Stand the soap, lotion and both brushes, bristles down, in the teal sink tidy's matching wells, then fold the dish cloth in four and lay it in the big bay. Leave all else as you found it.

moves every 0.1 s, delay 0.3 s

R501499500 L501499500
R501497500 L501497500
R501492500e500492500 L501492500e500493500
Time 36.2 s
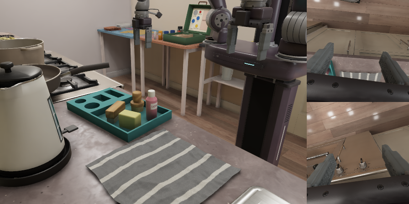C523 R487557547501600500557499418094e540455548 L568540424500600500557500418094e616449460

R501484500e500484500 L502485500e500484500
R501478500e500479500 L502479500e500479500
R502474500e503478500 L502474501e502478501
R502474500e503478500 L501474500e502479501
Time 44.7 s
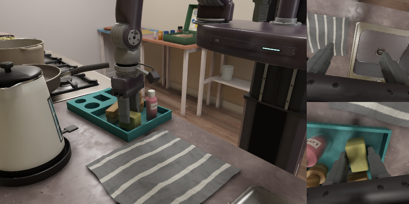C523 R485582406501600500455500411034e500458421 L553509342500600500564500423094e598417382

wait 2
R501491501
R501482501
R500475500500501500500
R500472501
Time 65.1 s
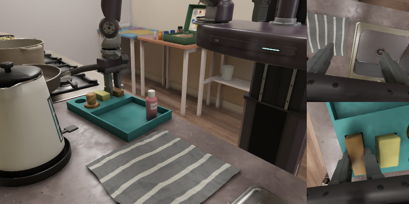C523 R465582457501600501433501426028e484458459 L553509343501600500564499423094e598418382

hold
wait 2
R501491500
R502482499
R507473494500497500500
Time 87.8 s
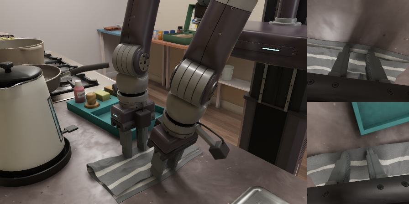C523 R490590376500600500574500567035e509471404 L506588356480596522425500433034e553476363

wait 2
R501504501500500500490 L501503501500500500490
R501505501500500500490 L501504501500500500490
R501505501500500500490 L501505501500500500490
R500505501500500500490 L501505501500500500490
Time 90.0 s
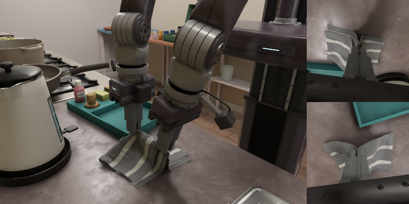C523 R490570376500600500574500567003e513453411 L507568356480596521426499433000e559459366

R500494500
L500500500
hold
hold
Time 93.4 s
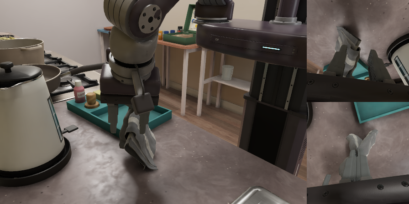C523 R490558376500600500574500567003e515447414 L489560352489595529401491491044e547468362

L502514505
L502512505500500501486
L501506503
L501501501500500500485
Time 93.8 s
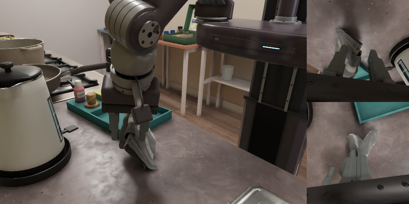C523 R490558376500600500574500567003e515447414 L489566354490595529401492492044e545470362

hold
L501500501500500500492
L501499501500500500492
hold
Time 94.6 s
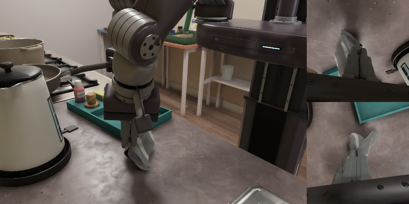C523 R490558376500600500574500567003e515447414 L489569355490595529401491492006e545472362

R501497501 L506493501500496500500
R501496501 L510489501500493499500
R501495501 L514485501500489498500
R501495501 L516483501500485498500
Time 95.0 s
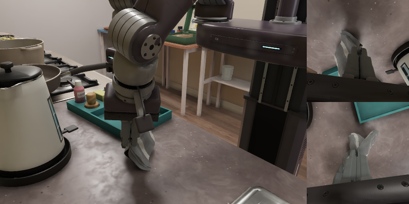C523 R490558376500600500574500567003e515447414 L490568355489595529401491490006e545470362

R501494500 L516483501500483498500
R502493500 L516484502501482497500
R501492501 L515485501501482497500
R501493501 L515485501501482497500
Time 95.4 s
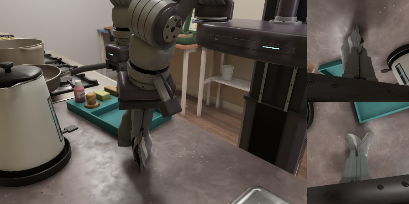C523 R490556376500600500574500567003e516446415 L496561355485595526405494469006e551460364

R501494501 L515484501501483498500
R501495501500501500500 L516483502502484498500
R501496501 L515485501501487498500
R501497501 L512488501501492499495
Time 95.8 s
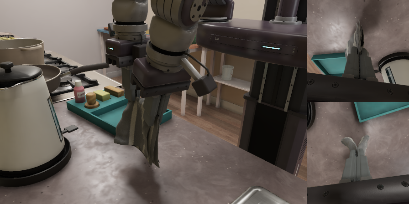C523 R490553376500600500574500567003e517444416 L502555356482596523417497445006e556451366

L506493501
R500499501 L502497500500499499500
hold
hold
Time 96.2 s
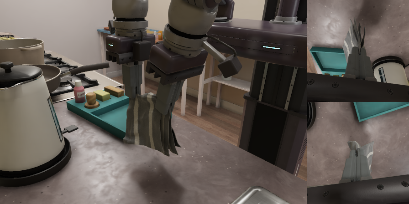C523 R490552376500600500575500566003e517444416 L507550356480595522425499434003e561446367

hold
hold
hold
hold
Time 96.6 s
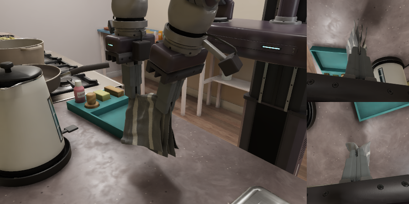C523 R490552376500600500575500566003e517444416 L507550356481596522425500433003e561446367

hold
hold
hold
hold
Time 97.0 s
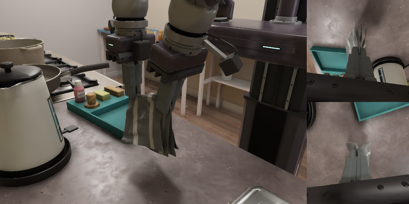C523 R490552376500600500575500566003e517444416 L507550356481596522425500433003e561446367

hold
hold
hold
hold
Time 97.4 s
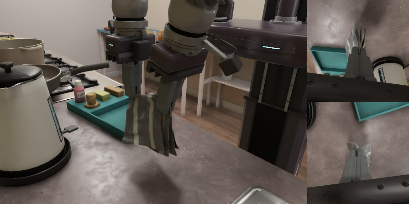C523 R490552376500600500575500566003e517444416 L507550356481596522425500433003e561446367

hold
R496500507 L497499506
R491500514500499500500 L492499513500500500500
R484499522500498500500 L486499521500499500500
R478499529500498501500 L481499528500498500500
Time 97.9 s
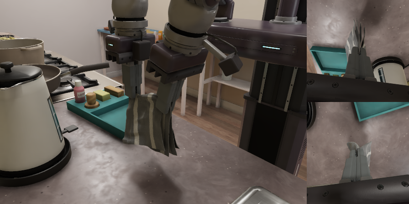C523 R490552376500600500575500566003e516444417 L507550356481596522425500433003e560446367

R473499536501497501500 L476498535500497500500
R470499539501496501500 L474498540500497501500
R468499540501496501500 L473498542500497501500
R468499541501496501500 L473499542500496500500
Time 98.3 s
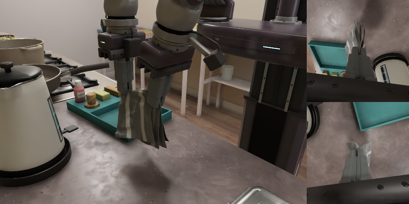C523 R482552385501600499573500568003e511442423 L499550366480596521427500431003e556447374

R468500541502496501500 L473499541500496500500
R471501540502497501500 L475500540500497501500
R481508535501498502500 L485508536
R494517530 L497517530500499500500
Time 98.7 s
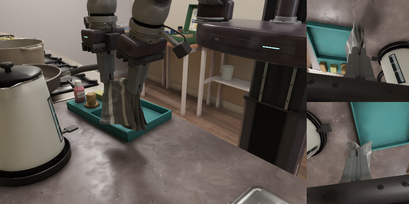C523 R469551402501600499569500573003e504442432 L487550384479596520432500427003e550450383

R506523525 L509522524
R514525521 L518525519
R519526521 L522526519
R521526522 L524526520
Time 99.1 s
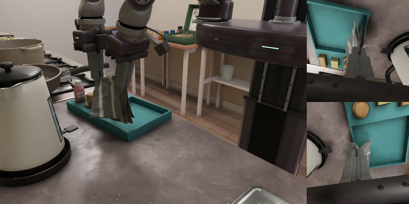C523 R462557416501600499567500574003e499444438 L481555398478596519434500425003e546455391

R520526522 L523526521
R518526521 L522526520
R516525518 L520526516
R513524515 L518525514
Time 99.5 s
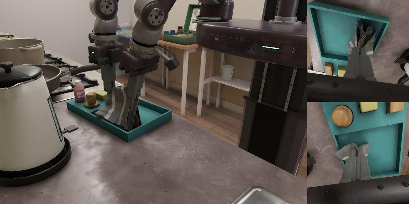C523 R470568425501600499567500574003e496448439 L488566407478596519434499425003e546459396

R512524514 L516524512
R511523513 L515523511
R509518511 L513519509
R506513508500500501514 L511513506500501500514
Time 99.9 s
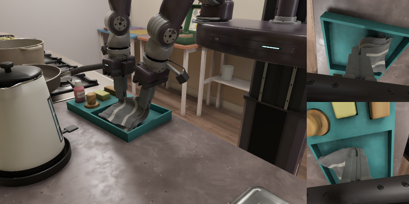C523 R477579432501600499567500574003e493455440 L495577415478596519434500425003e546465401

R504507505 L508507503
R503502503 L504501502
L503499502500500500500
R503499502 L504499503
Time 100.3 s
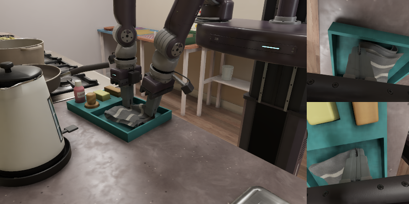C523 R480586436500600500567500574017e490460441 L499585418478596519433500426017e547470403

R506499505 L507499506
R509496508 L509496508
R508487507 L507485506
R505476504 L505473502
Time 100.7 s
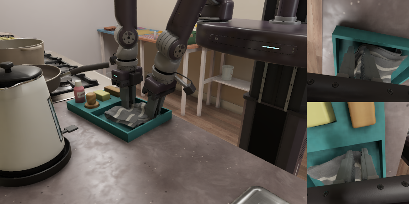C523 R481587437500600500567500574017e491460442 L500585419478596519433500426017e548470404

R500468502 L508466494
R496465502 L511463486
R491462503 L515462479
R488460504501500500540 L518464476500500499540
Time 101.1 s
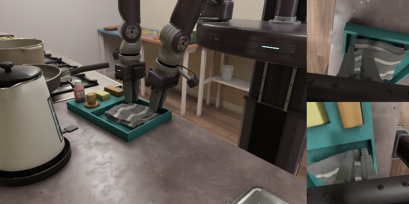C523 R483580440500600499567501574017e495452445 L502577421478596519433499426017e551461404

R488464504501500500540 L517468478500500499540
R490471503500500499532 L515473481500500500540
R492479502 L511480486500500500513
R496485501 L508487491
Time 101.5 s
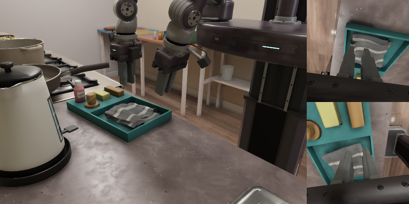C523 R478563441499600500567501575053e502439450 L509561413478596520433500425044e560447398

R499492501 L505493495
hold
R501499500
hold
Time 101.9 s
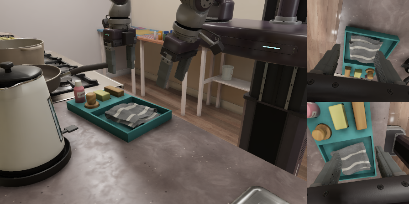C523 R475555442500600499567500574070e505436452 L512554408478595520433500425070e565442395

hold
hold
R502499499
R503499499 L502499499
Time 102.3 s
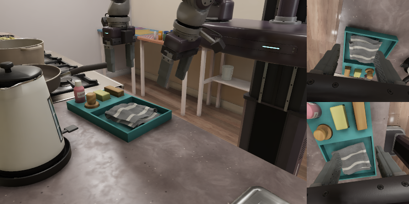C523 R475555442500600499567500574070e505436452 L513554407478596520433500425070e565442395

hold
hold
hold
hold
hold
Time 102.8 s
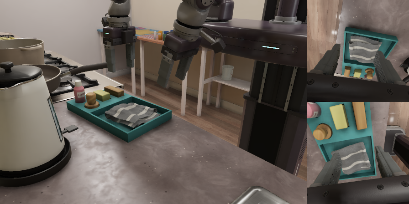C523 R475555442500600499567500574070e505436452 L513554407478596520433500425070e565442395

hold
hold
hold
hold
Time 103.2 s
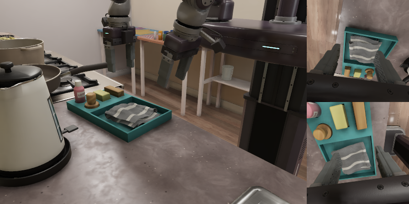C523 R475555442500600499567500574070e505436452 L513554407478596520433500425070e565442395

hold
hold
hold
hold
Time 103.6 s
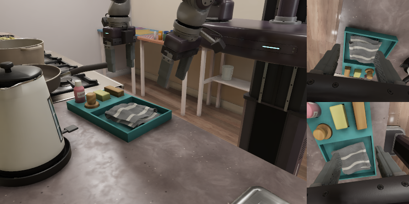C523 R475555442500600499567500574070e505436452 L513554407478596520433500425070e565442395

done
